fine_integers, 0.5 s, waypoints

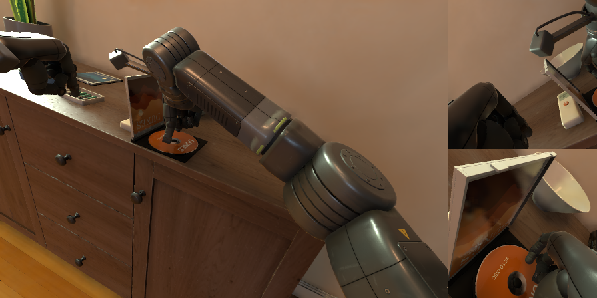R 802 -161 17, 1 0 -100, 86 -51 1, 34, tips 16 13 110, 16 80 111, 6 44 71, -10 40 63, -21 40 57. L 818 37 106, 46 -34 -82, -66 50 -57, 0, tips 21 -44 81, 18 -47 124, 6 -43 74, -10 -40 66, -22 -39 60. Camera 337 -40 263, 77 -44 -47, -39 -90 21
80222,-16123,1706,27283,15481,58,3447,1553,1251,10991,1550,8044,11147,622,4353,7143,-962,4020,6272,-2133,3964,5709,81759,3699,10574,-12377,24758,-7676,0,2071,-4436,8058,1762,-4727,12439,579,-4338,7412,-1012,-4035,6628,-2232,-3861,5986

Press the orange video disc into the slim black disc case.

80217,-16109,306,27247,15448,113,3480,1551,1279,11072,1562,8045,11129,621,4355,7421,-961,4008,6562,-2110,3913,5871,81660,3657,10568,-12583,24734,-7598,0,2052,-4434,8108,1685,-4747,12463,580,-4345,7412,-989,-3999,6685,-2259,-3790,6026
